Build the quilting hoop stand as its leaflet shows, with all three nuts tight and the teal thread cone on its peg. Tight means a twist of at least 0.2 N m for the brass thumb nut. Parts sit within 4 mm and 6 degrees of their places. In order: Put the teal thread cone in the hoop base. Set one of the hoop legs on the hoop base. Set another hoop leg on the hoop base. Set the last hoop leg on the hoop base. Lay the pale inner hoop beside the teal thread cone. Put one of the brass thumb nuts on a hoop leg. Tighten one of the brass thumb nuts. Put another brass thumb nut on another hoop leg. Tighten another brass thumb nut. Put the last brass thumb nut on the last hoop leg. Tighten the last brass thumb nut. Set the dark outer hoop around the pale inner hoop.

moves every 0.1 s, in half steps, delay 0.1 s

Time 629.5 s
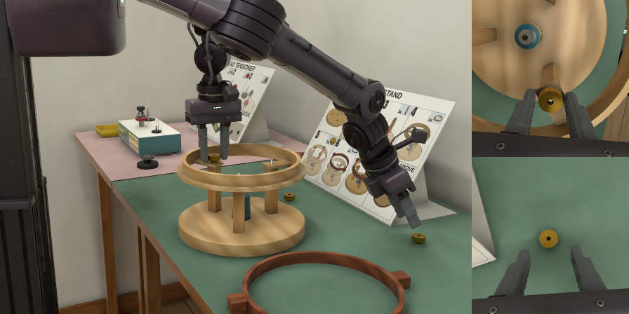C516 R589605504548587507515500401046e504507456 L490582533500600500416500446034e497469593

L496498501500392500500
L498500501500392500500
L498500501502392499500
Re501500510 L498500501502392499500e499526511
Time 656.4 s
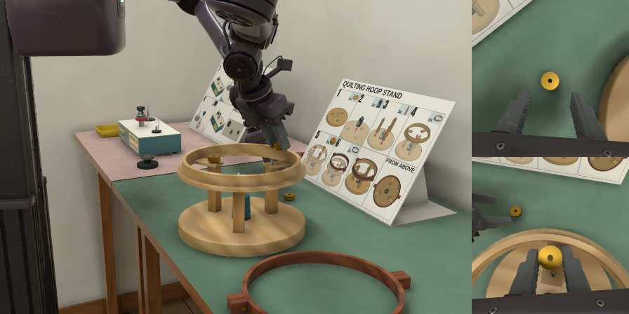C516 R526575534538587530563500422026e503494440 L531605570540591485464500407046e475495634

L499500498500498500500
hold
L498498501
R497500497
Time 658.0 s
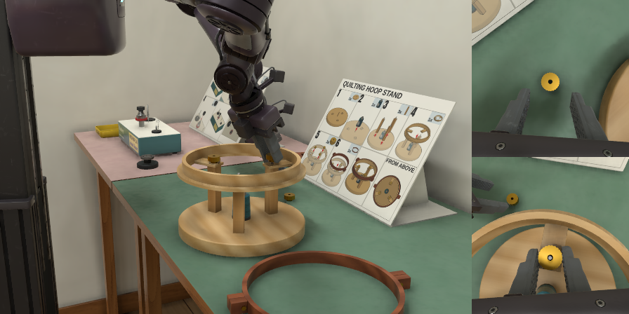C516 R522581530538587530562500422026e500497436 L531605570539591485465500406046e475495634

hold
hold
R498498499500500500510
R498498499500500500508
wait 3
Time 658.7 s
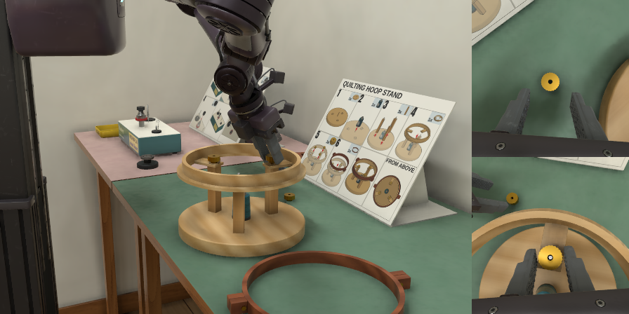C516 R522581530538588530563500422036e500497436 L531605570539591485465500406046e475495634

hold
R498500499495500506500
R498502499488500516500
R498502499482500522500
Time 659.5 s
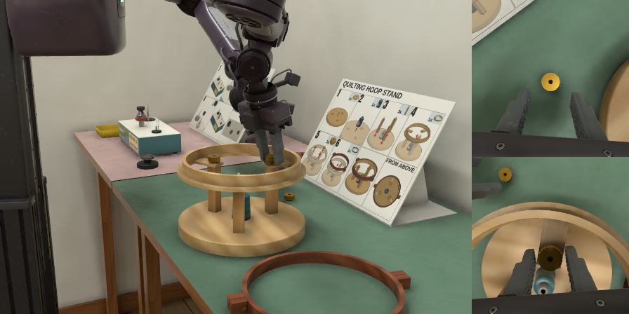C516 R522582530513598511563501422034e507494451 L531605570539591485465500406046e475495634

R495500497478500525500e520466567 Le508496493
R497500497482478518500e515462558
R498500499492438507500
R498498499499412502500e505470517
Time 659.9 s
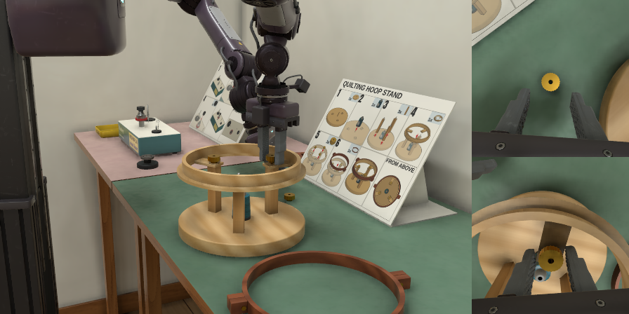C516 R521582530500600500583500445034e510487462 L531605570539591485465500406046e475494634

R497498497500404500500
R499498496502402499500
R498498499502402499500
R498498499500402500500
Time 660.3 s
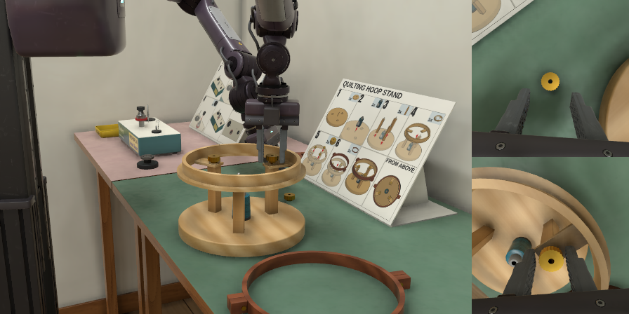C516 R521582530500600500599500517034e511481464 L531605570539591485465500406046e475494634

R498498499500402500500
R498500499500402500500
R497500497500402500500
R499498498500424500500
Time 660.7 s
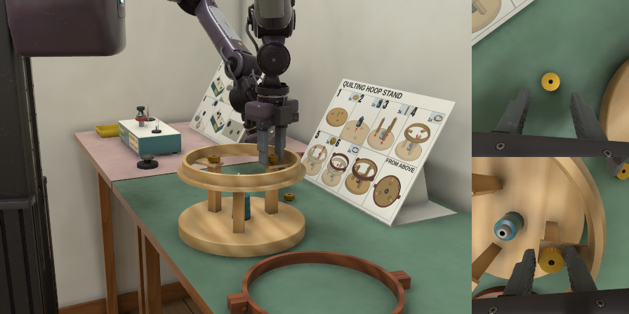C516 R521582530500600500567500574034e511475467 L531605570539591485465500406046e475494634

R499498498500464500500
hold
hold
R498498499502502499485
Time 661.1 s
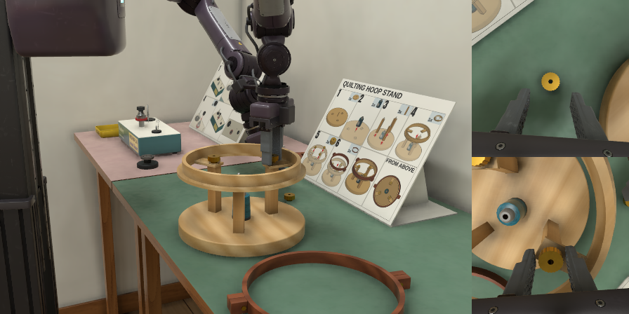C516 R521582530500600500555500584034e511473468 L531605570539591485465500406046e475494634

hold
R497498497500500500500
hold
hold
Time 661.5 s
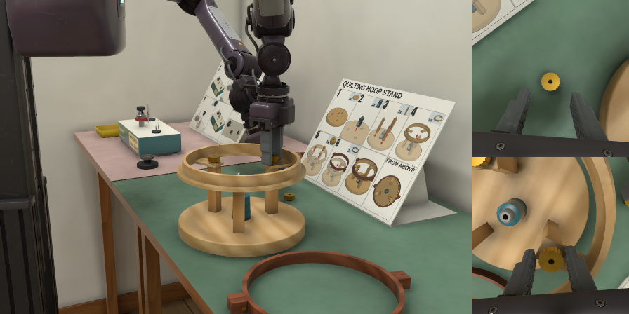C516 R521582530500600500555500584026e511473467 L531605570539591485465500406046e475494634

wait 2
R498500499500500500492
R498500499500524500500
R498500499500570500500
R498500499500600500500e502524491
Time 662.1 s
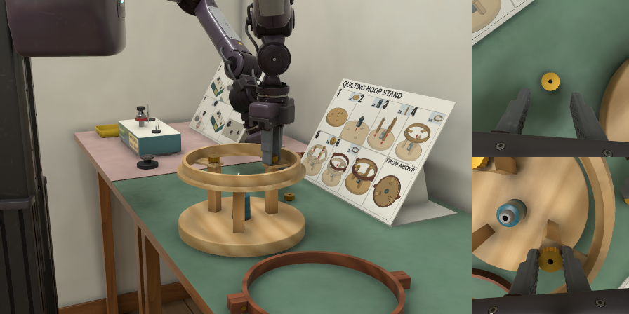C516 R521582530500600500567500574026e511476467 L531605570539591485465500406046e475494634

R498500499500608500500
R497500497500608500500
R497498497500608500500
R497498497500608500500
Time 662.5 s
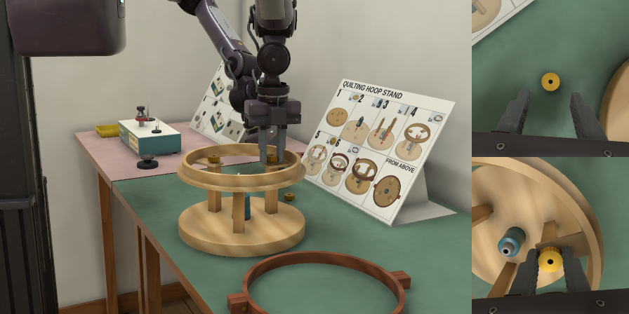C516 R521582530500600500600500491026e511482464 L531605570539591485465500406046e475494634

R498500499500608500500
R498498499500608500500
R498498499500608500500e499504498
R499498498500610500500
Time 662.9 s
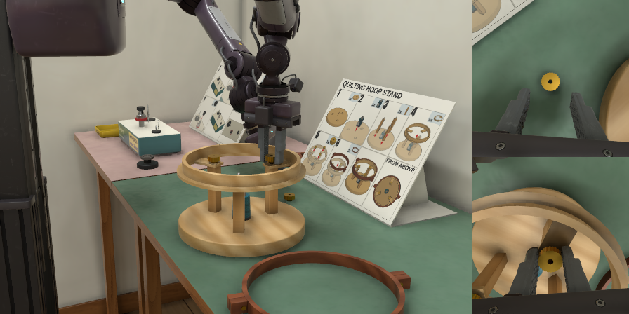C516 R521582530500600500561500420026e510486462 L531605570539591485465500406046e475494634

R498498499500610500500e501494502
R498498499500608500500
R498498499500608500500e501498504
R497498497500610500500
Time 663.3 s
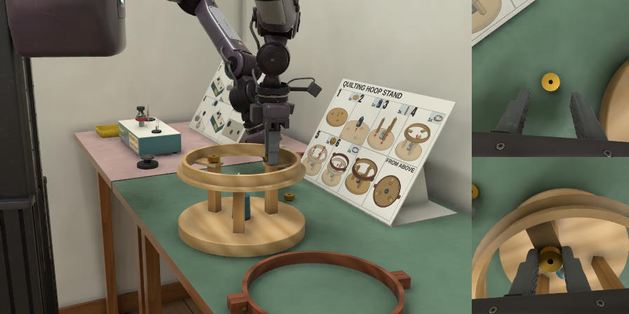C516 R521582530500600501482501402026e510486462 L531605570539591485465500406046e475495634

R497498497498610501500e500502508
R497498497498608501500e500498508
R498498499500608500500e501492504
R498498499500608500500
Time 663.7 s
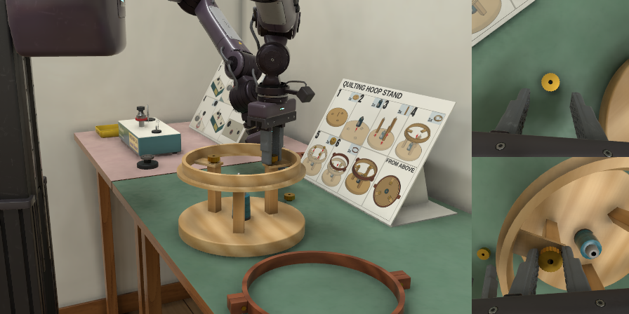C516 R521582530500600500421500439026e510486462 L531605570539591485465500406046e475494634

R498498499500608500500e501498502
R499498498500608500500e501496502
R498498499501608502500e500500506
R498498499500610500500e499504504
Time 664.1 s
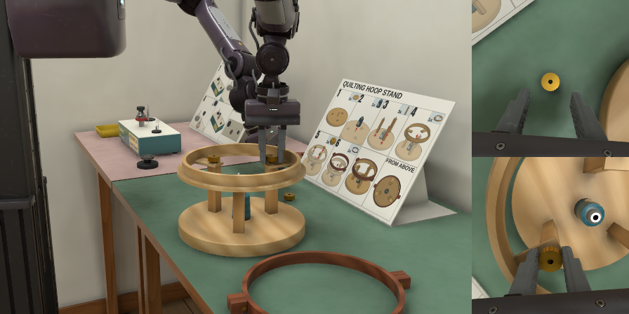C516 R521582530500600500404500528026e510486462 L531605570539591485465500406046e475494634

R498498499500610500500e501496502
R497498497500610500500e501502502
R498498499500608500500
R498498499500584500500
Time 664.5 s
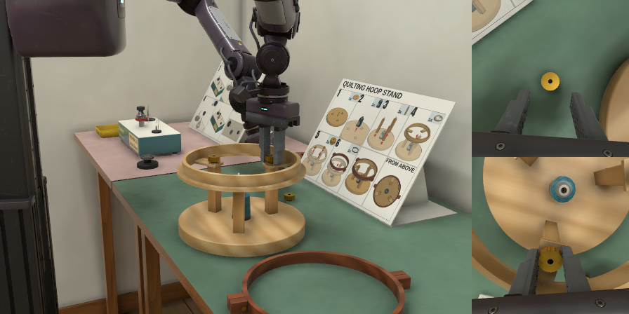C516 R521582530500600500447500585026e510488462 L531605570539591485465500406046e475494634

R499498496500540500500
hold
hold
R498498499
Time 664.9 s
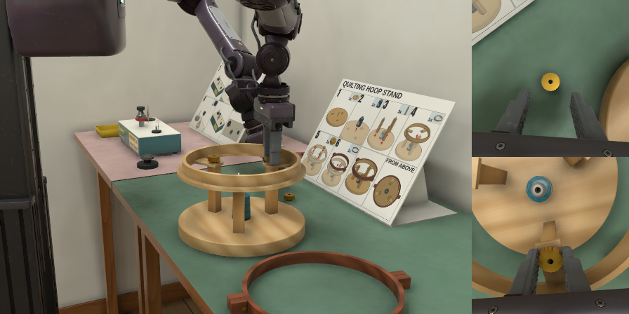C516 R521582530500600500473500596026e510489461 L531605570539591485465500406046e475494634

R498498499500500500510
R498498499500500500508
hold
hold
hold
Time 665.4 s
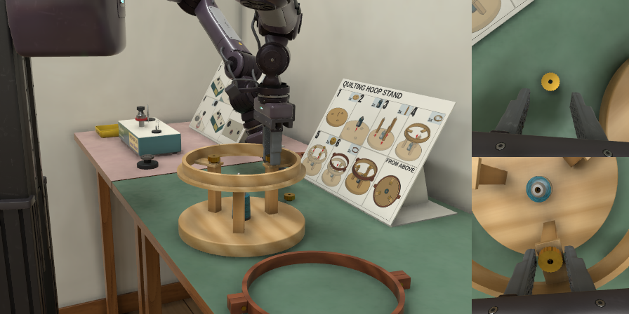C516 R521582530500600500473500596034e510489462 L531605570539591485465500406046e475494634

hold
R497498497500476500500
R497498497500430500500e504476505
R498500499500400500500
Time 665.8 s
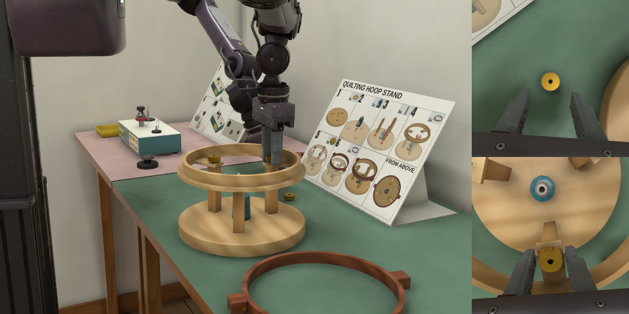C516 R521582530500600500450500587034e510487462 L531605570539591485465500406046e475494634

R500498500500394500500
R498498499500392500500e504474513
R497498497502392499500
R498498499502390499500e502470512
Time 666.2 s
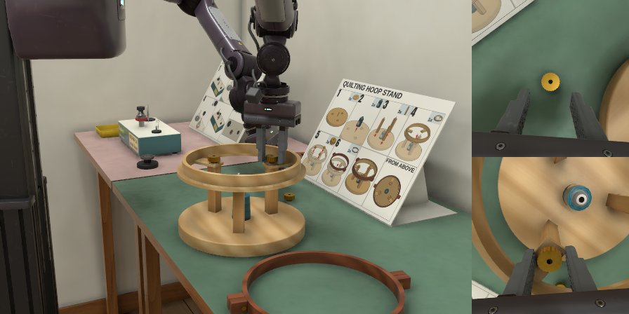C516 R521582530500600500402500522034e511481464 L531605570539591485465500406046e475495634

R499498498500392500500
R499500498500392500500
R498500499500392500500e500470515
R498498499500390500500
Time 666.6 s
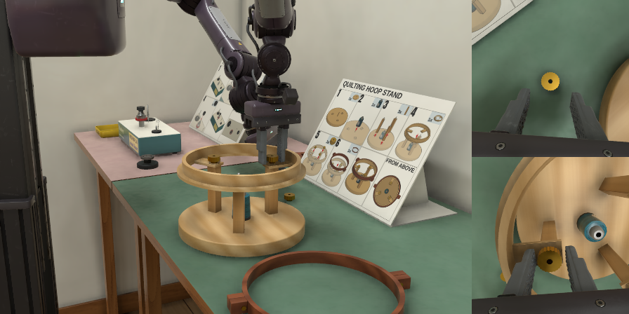C516 R521582530500600500418500442034e511474467 L531605570539591485465500406046e475494634

R498498499500392500500
R497498497502392499500e497466518
R497498497502390499500
R499498498500392500500
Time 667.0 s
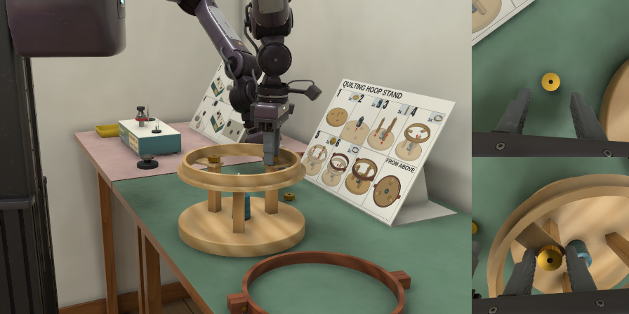C516 R521582530500600500499500400034e510467471 L531605570539591485465500406046e475494634

R498498499500392500500e497484518
R499498498502392499500
R497500497502392499500e499496504
R498498499500392500500e501508498
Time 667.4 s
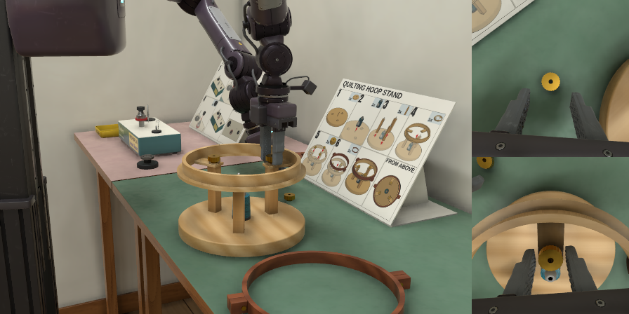C516 R521582530500600500573500432034e510463474 L531605570539591485465500406046e475494634

R497498497500392500500e501504502
R499498498502392499500e499498504
R499498498502392499500e501504502
R497500497500390500500e502510499
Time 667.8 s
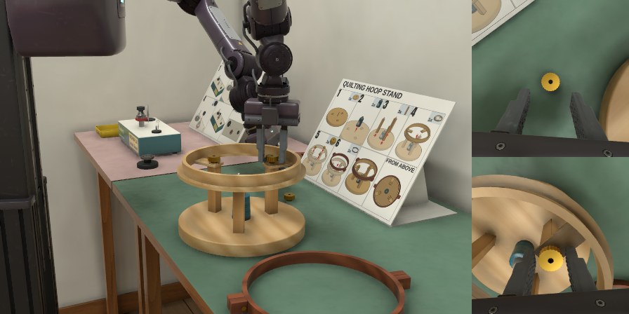C516 R521582530500600500600500498034e510463474 L531605570539591485465500406046e475494634

R498500499500392500500e501504502
R499498498500392500500e500502506
R499498498500392500500
R498498499502416499500e497488511
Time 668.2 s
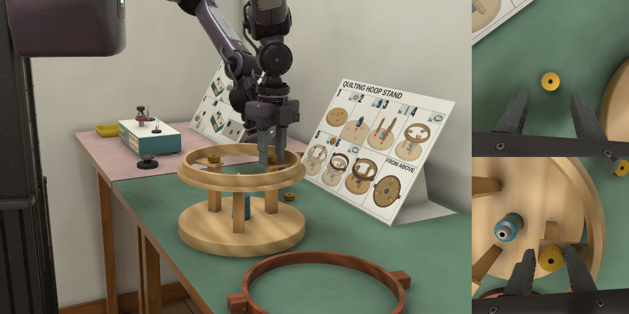C516 R521582530500600500569500573034e509462475 L531605570539591485465500406046e475494634

R495498497502460499500
R497498497
R499500498500500500500
R499500498500500500485
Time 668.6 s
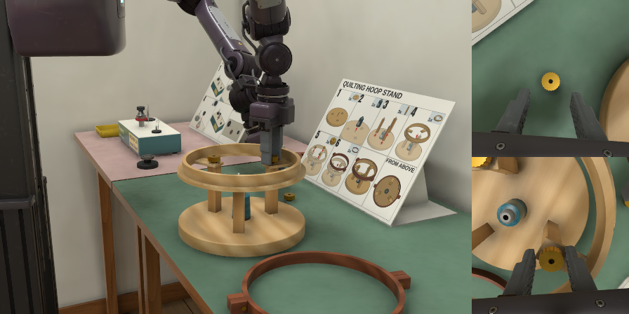C516 R521582530500600500555500584034e509462475 L531605570539591485465500406046e475494634

hold
hold
hold
hold
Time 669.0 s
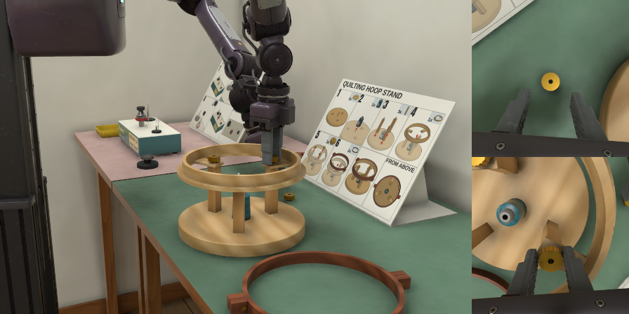C516 R521582530500600500555500584026e509462475 L531605570539591485465500406046e475494634

hold
R498498499500526500500
R498498499500570500492
R498498499500598500500
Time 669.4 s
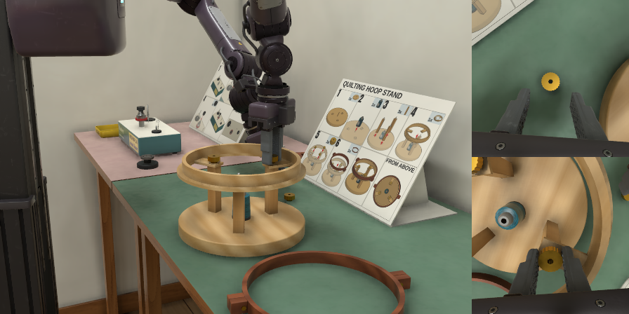C516 R521582530500600500574500567026e510464474 L531605570539591485465500406046e475494634

R497498497500606500500
R497498497500610500500
R497498497500610500500
R498498499500608500500
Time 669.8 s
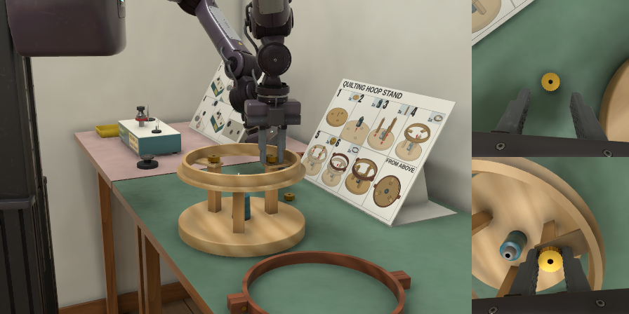C516 R521582530500600500598500481026e511472468 L531605570539591485465500406046e475494634

R498498499500608500500
R497498497500608500500
R497498497500610500500e502528491
R498498499500610500500
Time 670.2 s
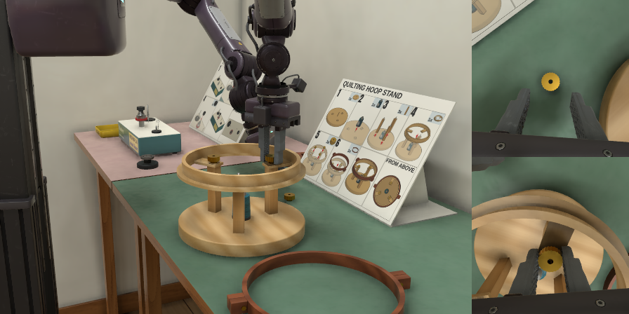C516 R521582530500600500560500420026e511479465 L531605570539591485465500406046e475494634

R498498499500608500500
R498498499501608502500
R499498498500608500500
R498498499500608500500e498526499
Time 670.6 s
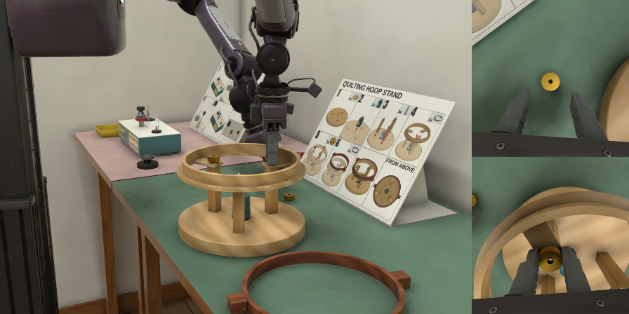C516 R521582530500600500482500402026e511486462 L531605570539591485465500406046e475494634

R497498497500610500500e500504500
R497498497500610500500
R498498499498608501500e500500508
R498498499499608502500e501498510
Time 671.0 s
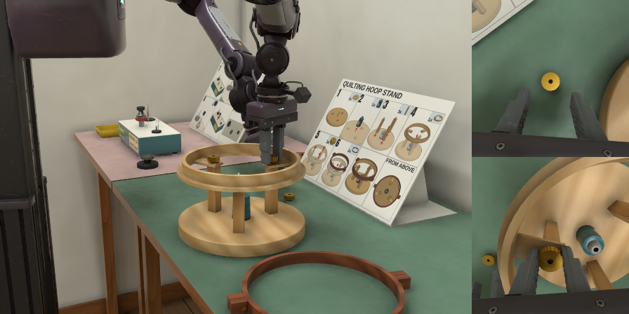C516 R521582530500600500415500448026e510487462 L531605570539591485465500406046e475494634

R497498497500608500500e501494502
R497498497500608500500e501500502
R498498499501608502500e501496502
R498498499500608500500e501500502
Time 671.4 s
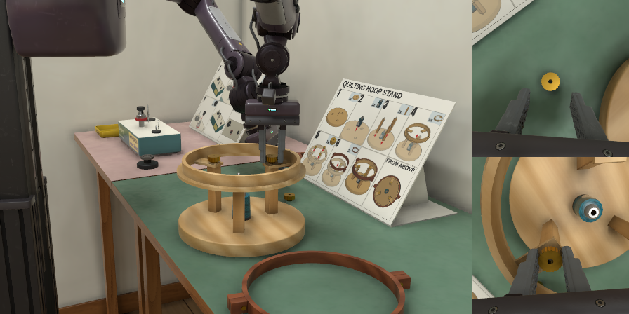C516 R521582530500600500404500528026e510486462 L531605570539591485465500406046e475494634

R498498499500610500500e501498502
R498498499501610502500e499504504
R498498499501608502500
R497498497500584500500
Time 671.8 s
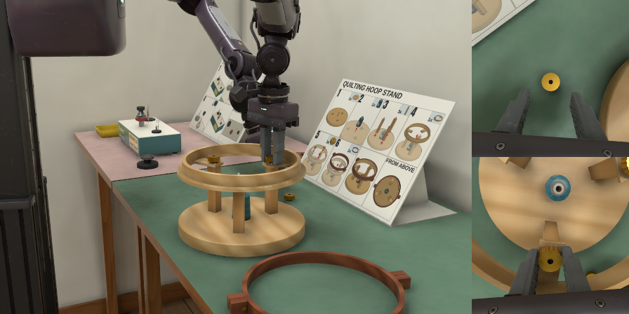C516 R521582530500600500456500590026e510488462 L531605570539591485465500406046e475494634

R497498497500540500500
hold
hold
hold
hold
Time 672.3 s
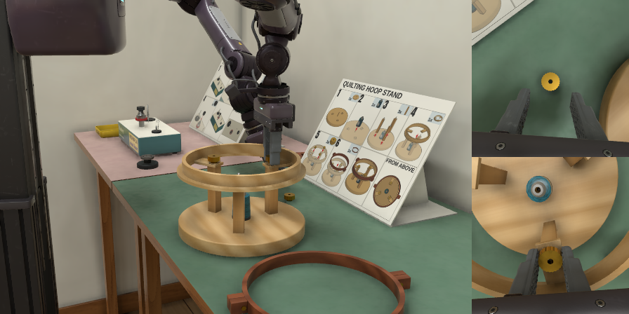C516 R521582530500600500473500596026e510489461 L531605570539591485465500406046e475494634

R497496497
hold
hold
R497496497500500500510
R499496496500500500508
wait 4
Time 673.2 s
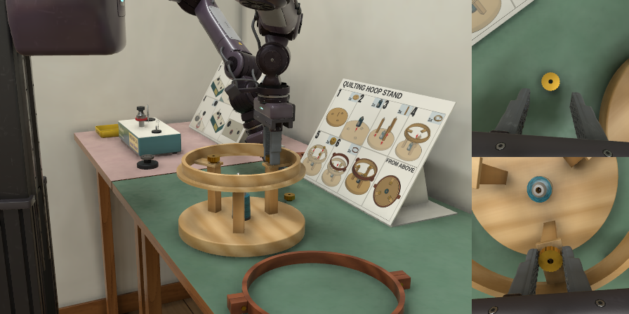C516 R521582530500600500473500596034e510489461 L531605570539591485465500406046e475494634

R498500499500492500500
R498500499500454500500e504482505
R498500499500414500500
R496498499500396500500
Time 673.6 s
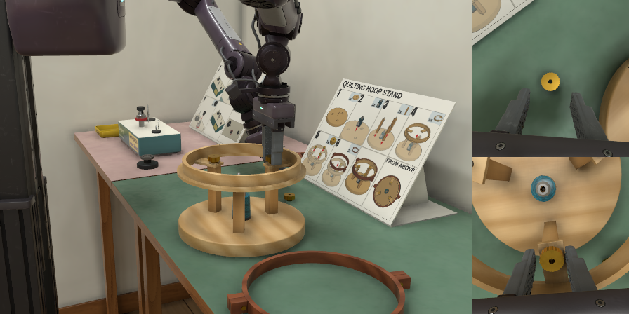C516 R521582530500600500450500587034e510486462 L531605570539591485465500406046e475494634

R496498499500392500500
R498498499500390500500e503470516
R497498497500390500500
R499498498502392499500
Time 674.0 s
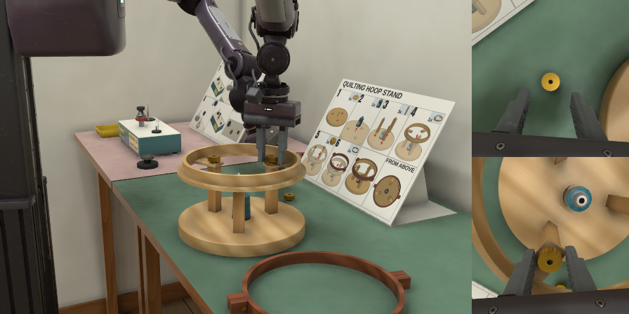C516 R521582530500600500401500511034e511480464 L531605570539591485465500406046e476494633

R497500497500392500500e501472516
R499498498500392500500
R498498499502392499500
R498498499502392499500e498466521
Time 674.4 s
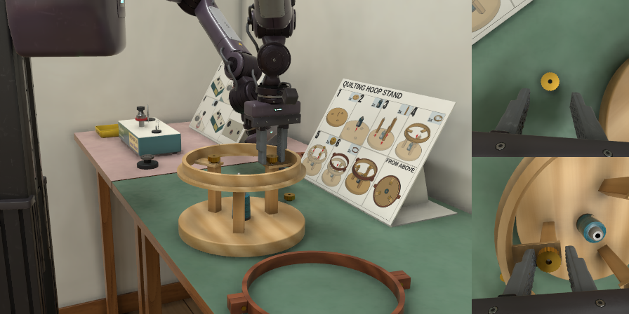C516 R521582530499600500418499442034e511474467 L531605570539591485465500406046e475494634

R498498499500392500500
R498498499500390500500
R498498499502390499500
R499498498502392499500e494468523
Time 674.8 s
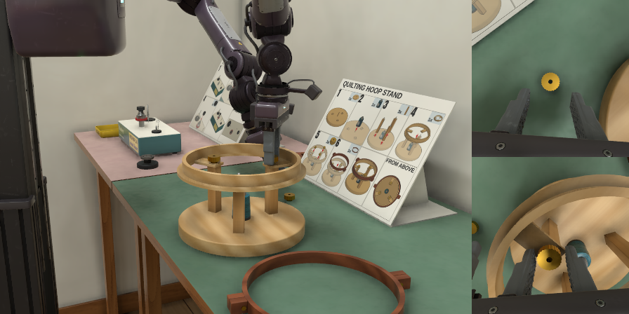C516 R521582530499600500489500401034e510466471 L531605570539591485465500406046e475494634

R499498496500392500500e496482516
R497498497500392500500e500502506
R498500499502392499500e501504502
R499500498502392499500e501502502
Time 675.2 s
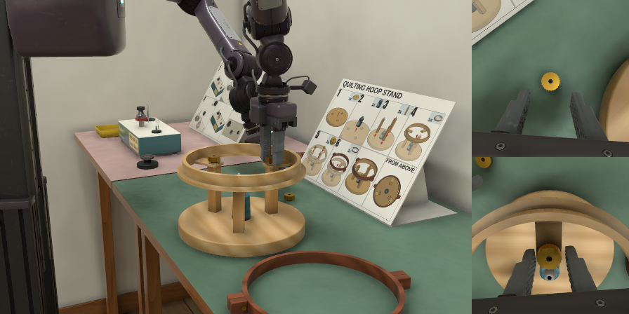C516 R521582530499600500566500425034e510464473 L531605570539591485465500406046e475494634

R498498499500392500500e501504502
R498498499500390500500e501502502
R498498499502390499500e501504502
R499498498502392499500e500500500
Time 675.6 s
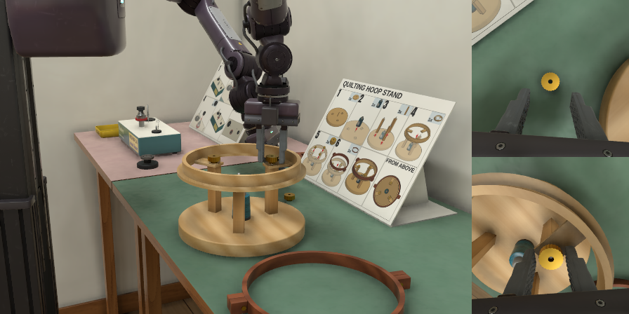C516 R521582530500600500600500509034e510464473 L531605570539591485465500406046e475494634

R497500497500392500500e500502506
R497498497500392500500e500502506
R498498499500398500500
R499498498500438500500
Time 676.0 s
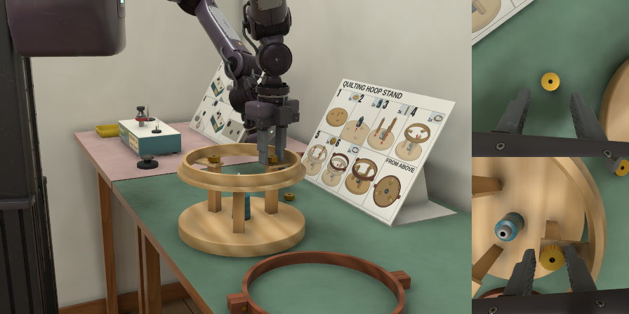C516 R521582530500600500562500578034e509462475 L531605570539591485465500406046e475494634

R498498499500480500500
hold
R497500497500500500485
hold
hold
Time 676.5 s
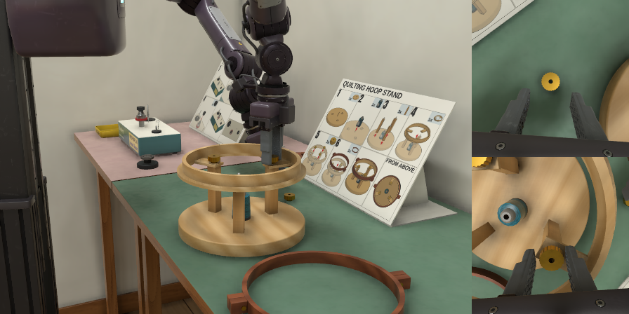C516 R521582530500600500555500584033e509461475 L531605570539591485465500406046e475494634

hold
hold
hold
R498498499502508499492
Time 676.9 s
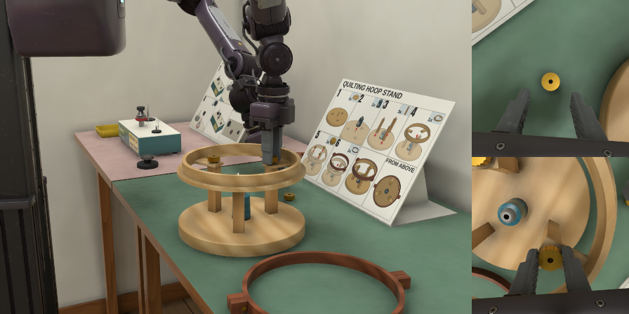C516 R521582530500600500555500584026e509461475 L531605570539591485465500406046e475494634

R498498499502546499500
R498498499500586500500
R499498498500606500500
R499498496500610500500
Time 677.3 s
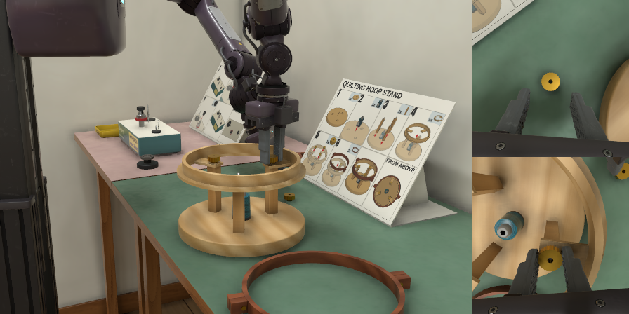C516 R521582530500600500591500542026e510467471 L531605570539591485465500406046e475494634

R499498496500608500500
R499498496500608500500
R498498499500608500500
R498498499500608500500
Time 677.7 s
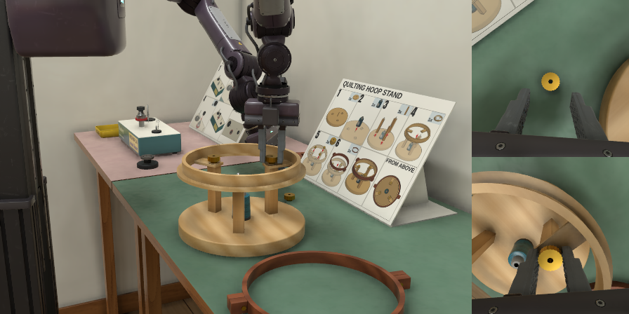C516 R521582530500600500592501461026e511474466 L531605570539591485465500406046e475494634

R499498498500608500500
R499498498500610500500
R498498499500610500500e501526496
R497498497498608501500
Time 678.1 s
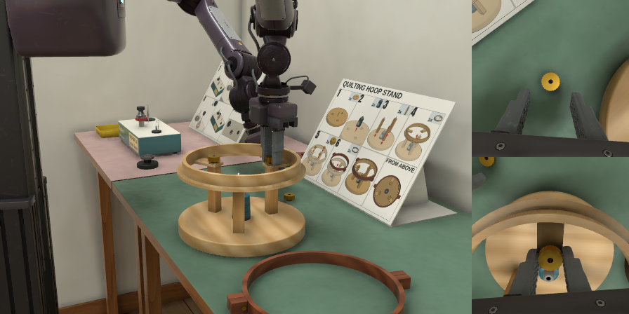C516 R521582530500600501523501403026e511481463 L531605570539591485465500406046e475495634

R497498497498608501500
R498498499500608500500
R497498497500608500500e499512502
R499498496500610500500e500502506
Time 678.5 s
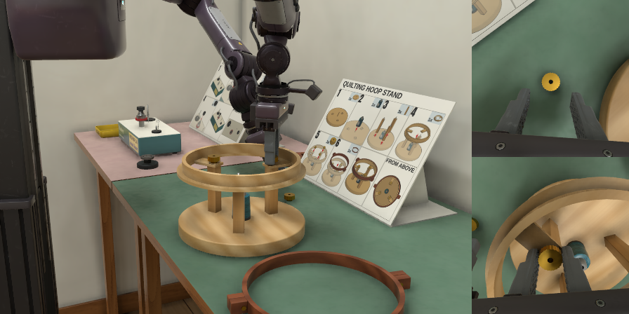C516 R521582530500600501452500412026e510486462 L531605570539591485465500406046e475494634

R499498498500610500500e500500508
R498498499498608501500e501500502
R497498497498608501500e501496504 L499498498
R497498497500610500500e500498500
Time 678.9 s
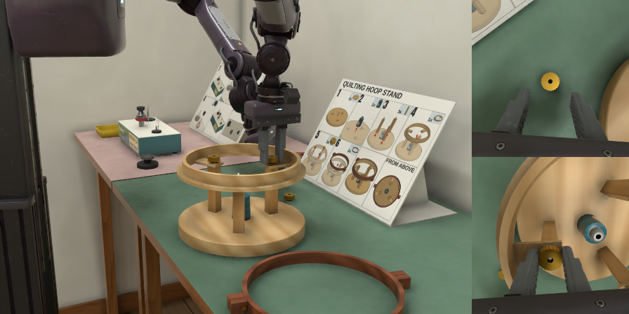C516 R521582530500600500403500476026e511486462 L531605570539591485465500406046e475495634

R498498499500610500500
R498498499500608500500e500506506
R497498497500608500500e501496502
R499498496500610500500e501496504
